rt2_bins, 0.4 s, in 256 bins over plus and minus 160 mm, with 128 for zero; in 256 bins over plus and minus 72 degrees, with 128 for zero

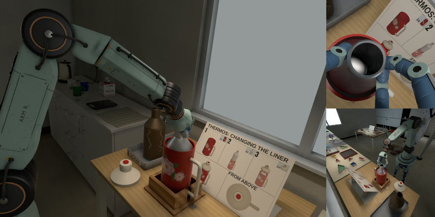R 506 -224 320, 70 0 -72, -1 -100 0, 26, tips 0 -50 146, 7 4 145, -3 5 143. Camera -229 -529 700, 82 46 -35, 52 -85 7

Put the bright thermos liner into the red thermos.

0 128 127 112 128 128 127 203 128 128 128 128 128 128 128 128 128
